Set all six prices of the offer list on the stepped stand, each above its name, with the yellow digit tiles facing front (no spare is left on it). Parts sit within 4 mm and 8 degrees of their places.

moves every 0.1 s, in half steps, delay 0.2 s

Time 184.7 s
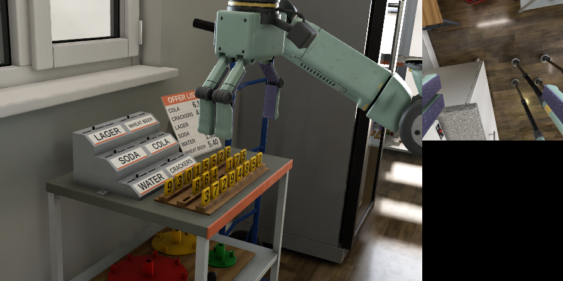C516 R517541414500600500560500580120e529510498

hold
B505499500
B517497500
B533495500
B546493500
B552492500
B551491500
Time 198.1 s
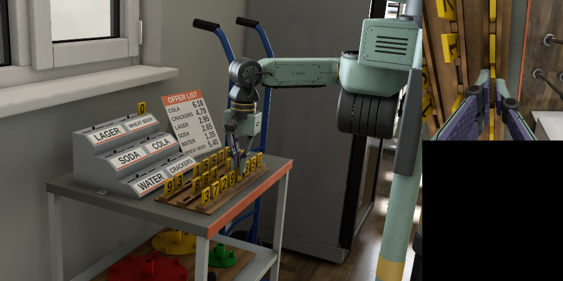C516 R527604561500600500589500454005e615543581

R465444519
R437452532
R417458541
R411462545
R409464547
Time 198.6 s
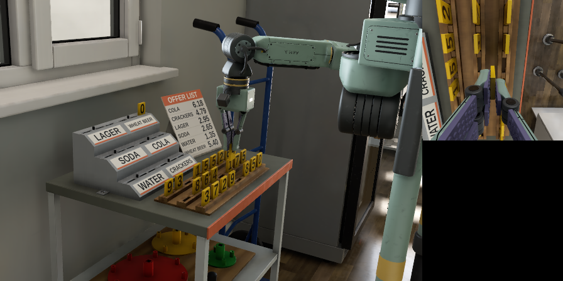C516 R515588567501600499589499454005e603535584

R406466549
R408468549
R406468549
R406470549
R404472551
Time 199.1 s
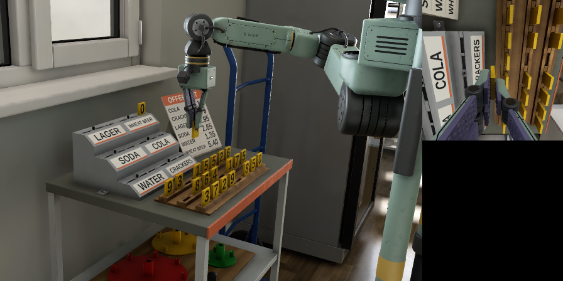C516 R490579580501600499589499454005e579530585

R406478549
R404478551
R406484551
R410490549
R431500538
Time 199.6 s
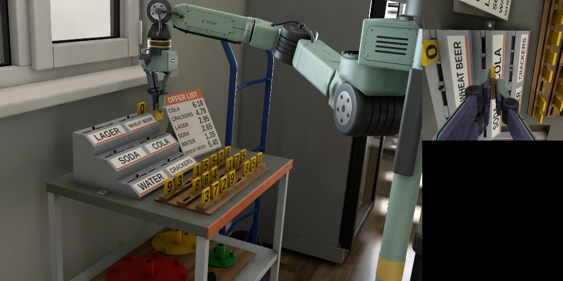C516 R464572593501600498589498454005e550528578

R453506526
R476506515
hold
hold
hold
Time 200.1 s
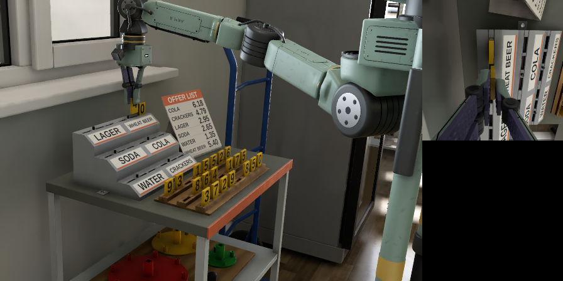C516 R452572599500600500589499454005e536529570

R500512500
R500522500
R500528500
R500524502500500500510
R500518502
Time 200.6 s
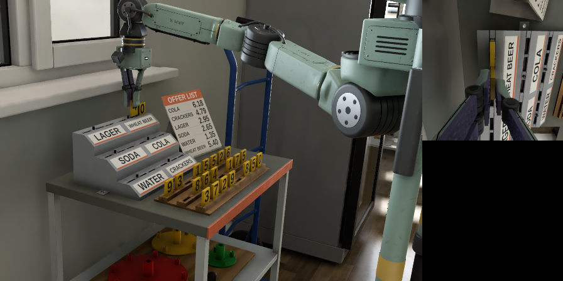C516 R452576599500600500589500454005e537531571

R500506500
hold
R500496500
R500482500
R502466500
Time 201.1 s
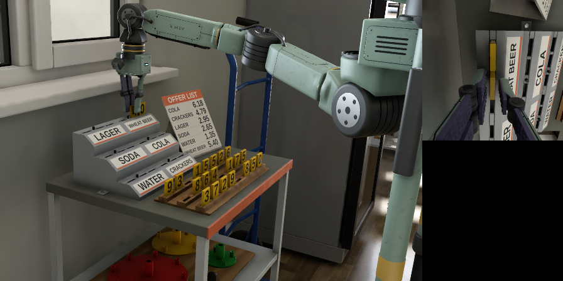C516 R453578599500600500589500454016e537532572

R510456500
R524456499
R556474500
R584498499
R600514499
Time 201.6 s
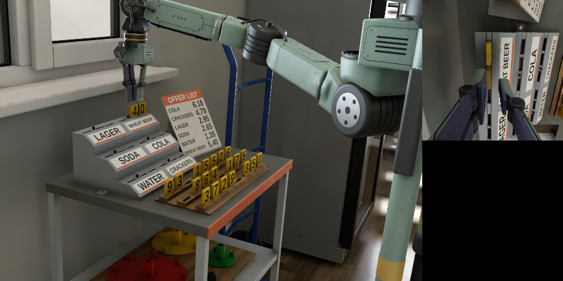C516 R456569599500600500589500455016e543527574

R604522497
R606530497
R606534499
R602536499
R600538497e600528509
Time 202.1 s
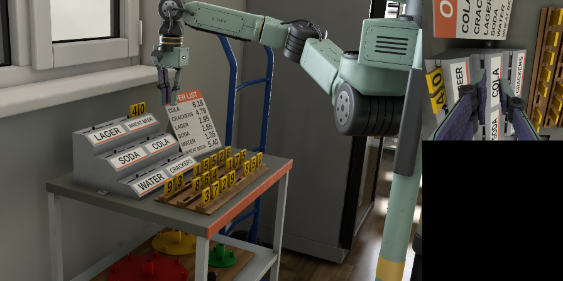C516 R486575598500600501589501454016e575529584

R602542497
R600544499
R598546497
R598550497
R590554499
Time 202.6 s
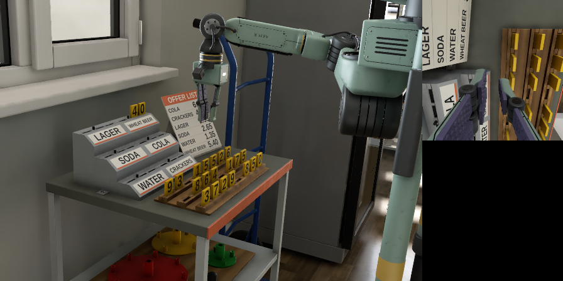C516 R511584598500600500589501454016e602536584

R580554499
R554548498
R532538499
R512520500
hold
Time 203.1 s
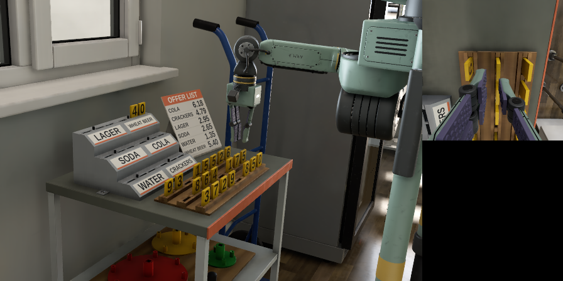C516 R531598598500600500589500454016e620543580

hold
hold
hold
R500520500
R502536500
R500536500
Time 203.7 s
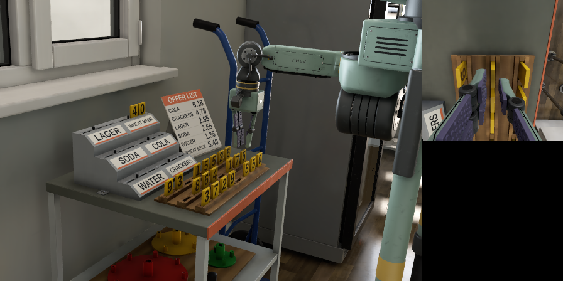C516 R532601598500600500589500454016e620544580

R500526500
R500514500
hold
hold
R500498500500500500484
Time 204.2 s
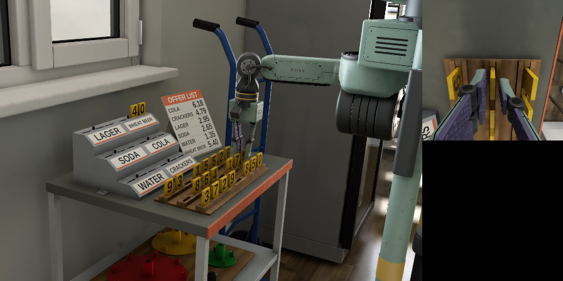C516 R532607598500600500589500454016e620547580

hold
R500500500
hold
hold
hold
R500498500
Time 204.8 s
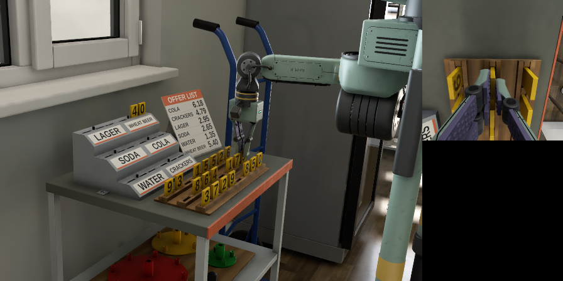C516 R532607598500600500589500454005e620547580

R500484500
R500464500
R500434500
R494412500
R478404497
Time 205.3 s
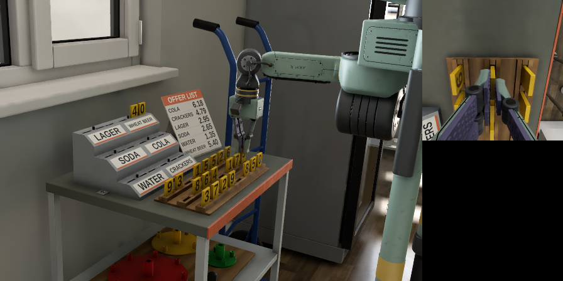C516 R532601598500600500589500454005e620542579

R458406493
R436418490
R420432489
R412446487
R405458485
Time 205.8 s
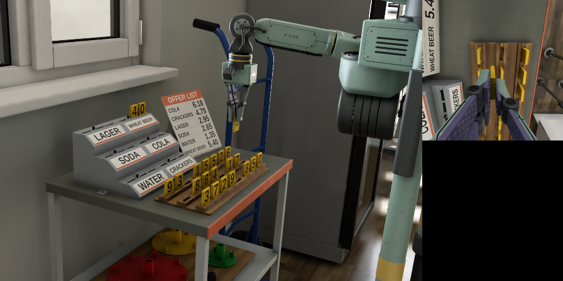C516 R521577596500600500589499454005e606530582

R401468485
R395474485
R396482487
R393486485
R394494487
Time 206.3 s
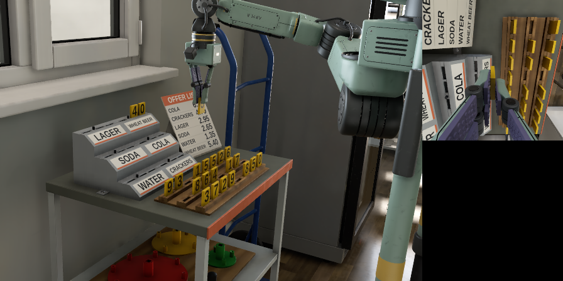C516 R492567592501600499589499454005e579524583

R396500489
R392504490
R396510489
R400520493
R406526497
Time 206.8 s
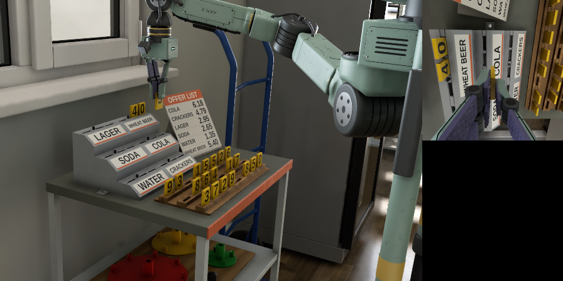C516 R466566588501600499589499454005e550524576

R432530502
R460526505
R482516507
hold
hold
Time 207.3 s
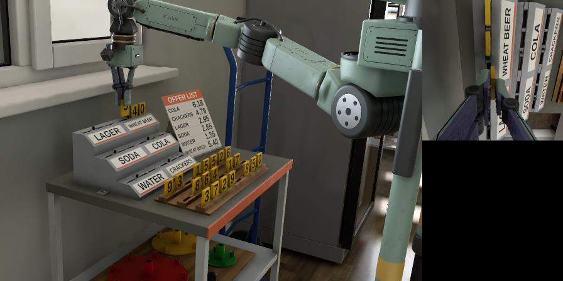C516 R447572588500600500589499454005e533528568

hold
hold
hold
R500510500
R500520500
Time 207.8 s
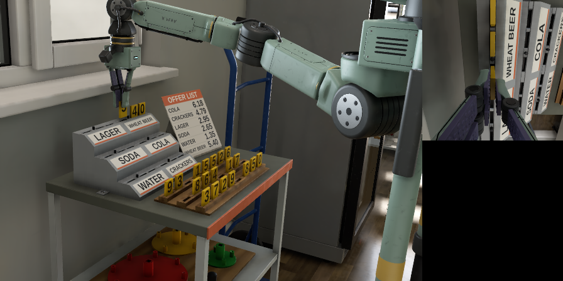C516 R447573588500600500589500454005e533528568

R500526502
R500524500500500500510
R500516500
hold
hold
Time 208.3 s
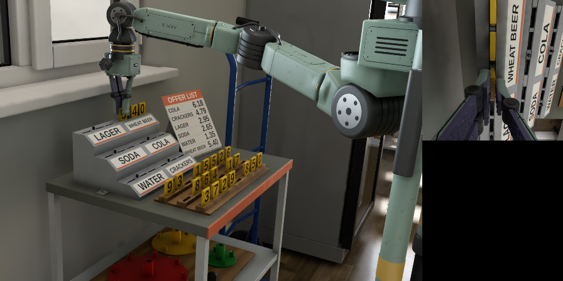C516 R447578588500600500589500454012e534531569

R500496500
R500482500
R500466500
R508456498
R522456497
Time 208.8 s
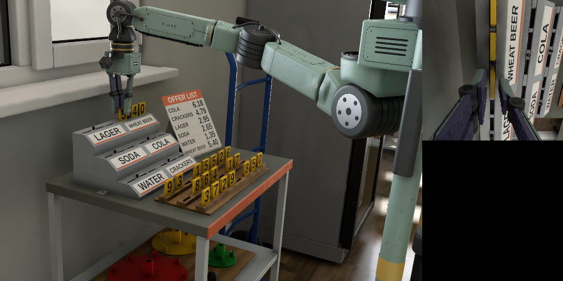C516 R447573588500600500589500454016e534529568

R554476496
R582496495
R600512495
R602522493
R604528493
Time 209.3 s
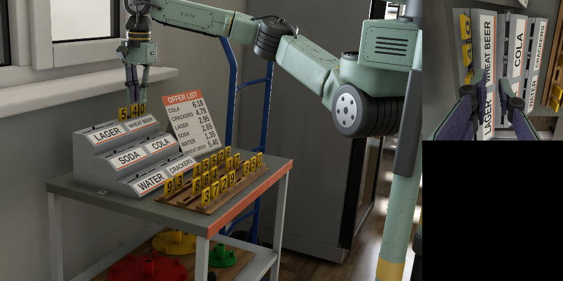C516 R466570587500600501589500454016e551525577

R604530493
R602532491
R600534491
R604536493
R604538493
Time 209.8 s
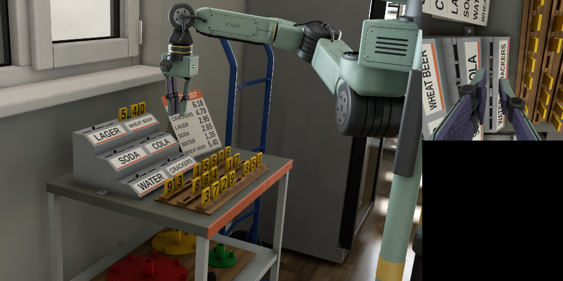C516 R493579585500600501589500454016e580528584

R600538493
R602542493
R598540493e596534485
R600544493e599532477
R590544493e589530473
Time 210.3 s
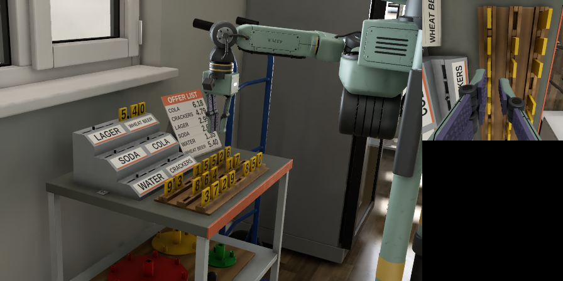C516 R518588583500600500589500454016e608535582

R586544493e583528469
R562538496
R538530497
R516516497
hold
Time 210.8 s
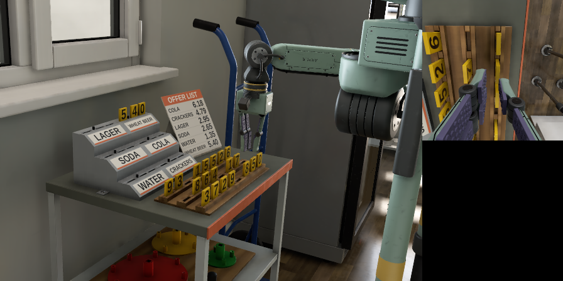C516 R537599582500600500589500454016e627541576

R500500500
hold
R500504502
R500520502
R500536500
R500536498
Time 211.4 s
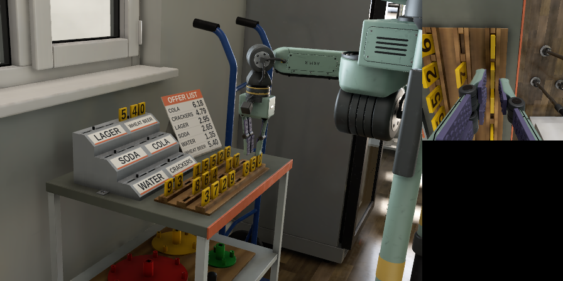C516 R538601582500600500589500454016e628542576

R500526500
R500512500
hold
hold
R500500500500500500484
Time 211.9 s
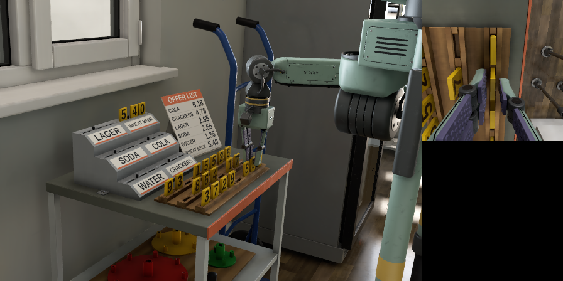C516 R538607582500600500589500454016e628545576

hold
hold
hold
hold
hold
R500496500
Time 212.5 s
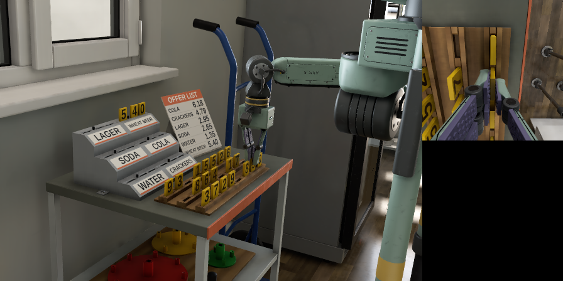C516 R538607582500600500589500454005e628545576

R500482500
R500464500
R500438500
R494416500
R476406499
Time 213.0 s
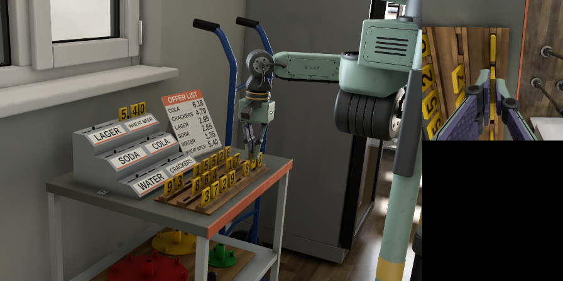C516 R537597582500600500589500454005e628541576

R454410497
R432426496
R416440495
R406452493
R402462493
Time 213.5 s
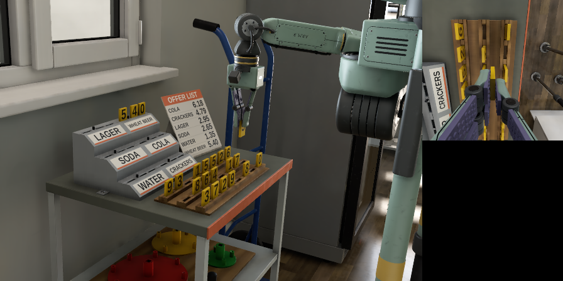C516 R524577581501600500589499454005e613529580

R398472495
R396478493
R398482493
R396486493
R398492495
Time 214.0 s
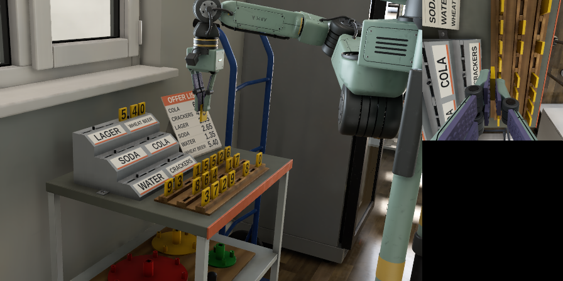C516 R493569579501600499589499454005e584523583

R396496495
R394498493
R396502493
R394504493
R398508495
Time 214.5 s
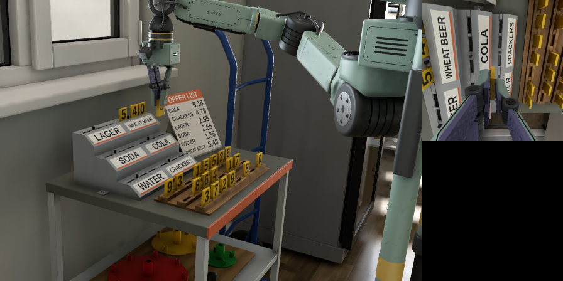C516 R465568576501600499589498454005e556522578

R400512495
R406516497
R430520498
R458520499
R482514503
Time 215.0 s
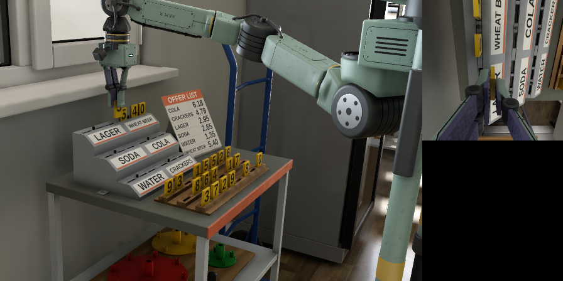C516 R443571575501600499589499454005e530526565

R494506502
hold
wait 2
R500500500
R500506500
R498516500
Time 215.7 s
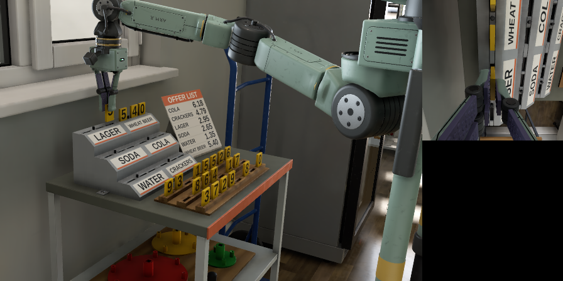C516 R440572575500600500589500454005e528527564

R498522502
R500524500
R502520500500500500510
hold
hold
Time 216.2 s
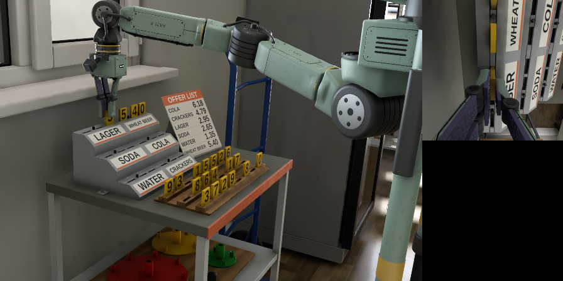C516 R440578575500600500589499454006e529529565

hold
R498490500
R498476500
R502462496
R508454494
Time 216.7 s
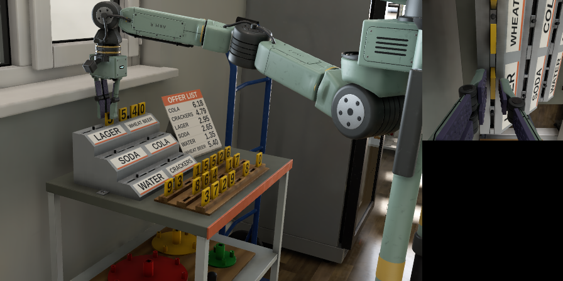C516 R440575575500600500589500454016e528528564

R521464479
R541488459
R558514442
R566530436
R568538434
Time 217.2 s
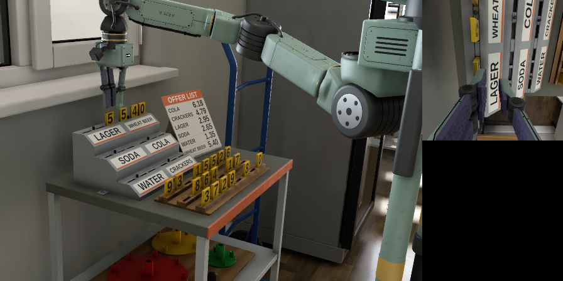C516 R450571565500600500589500454016e537524569

R568544432
R566546434
R566550434
R564552436
R562552436
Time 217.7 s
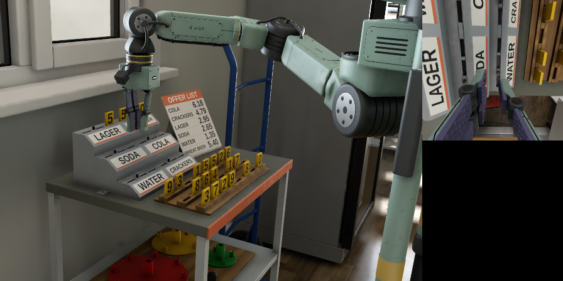C516 R468583547500600500589500454016e552526578

R560556438
R558558440
R546552452
R527538471
R514524486
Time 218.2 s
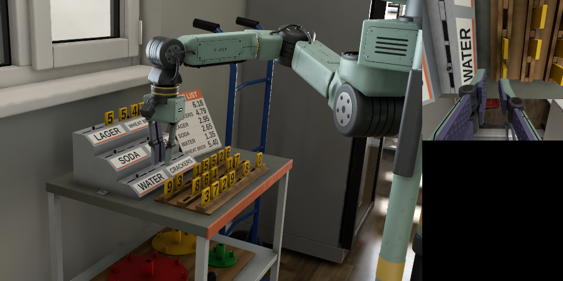C516 R482596534500600500589500454016e559530581

R506512496
hold
hold
hold
R498518500
R498536500
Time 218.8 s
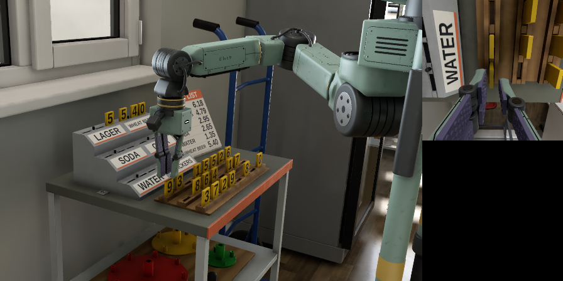C516 R484599532500600500589500454016e559532582

R500538500
R500526500
R500512500
hold
hold
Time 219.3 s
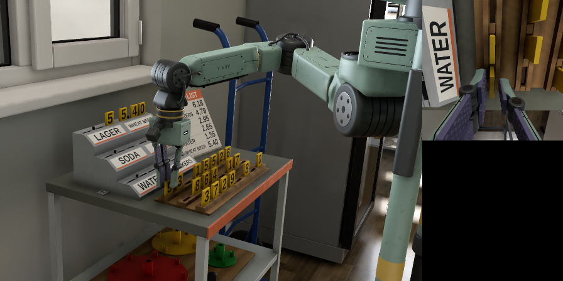C516 R484607532500600500589499454016e558535582

R500500500500500500484
hold
hold
hold
hold
hold
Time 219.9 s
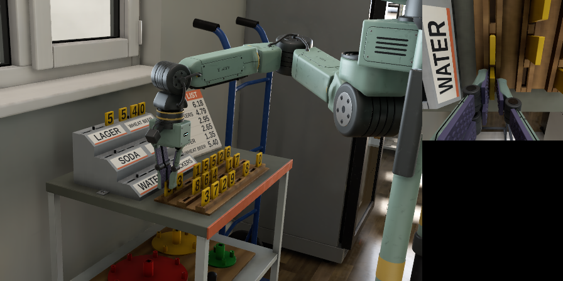C516 R484607532500600500589499454006e558535582

hold
hold
R500490500
R500472500
R498452502
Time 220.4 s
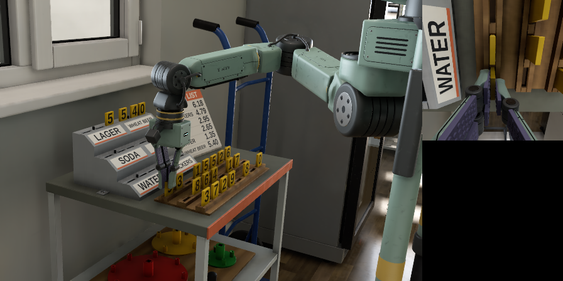C516 R484607532500600500589499454005e558535582

R496438502
R484432515
R461436533
R440440548
R428444556
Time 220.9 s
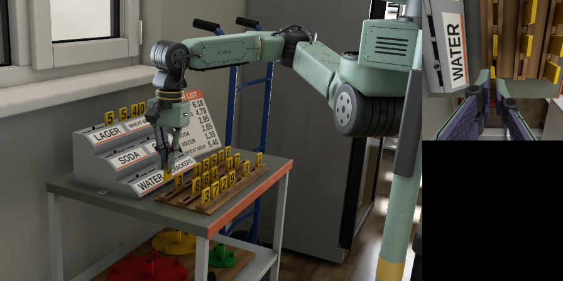C516 R481592534500600500589500454005e558528580

R424448558
R420450563502500502500
R418456563
R414464563
R412472563
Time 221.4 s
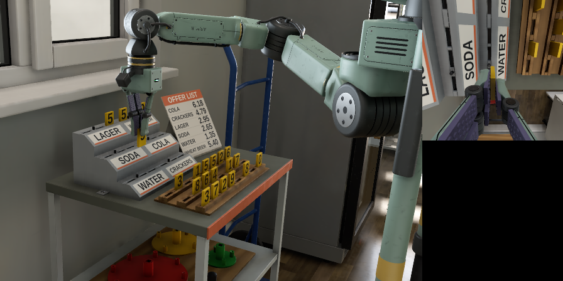C516 R459576551501600499589499454005e545525574

R412484561
R422494553
R441504536
R467508519
R486506510
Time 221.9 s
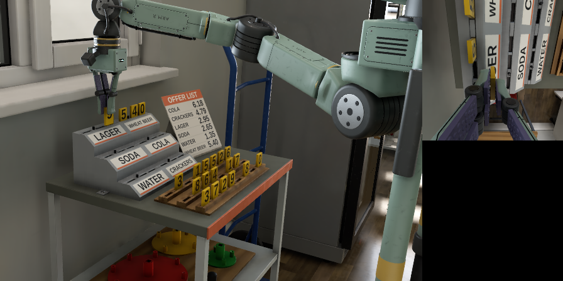C516 R439571565501600499589498454005e526526562

hold
hold
hold
R498510500
R498522500
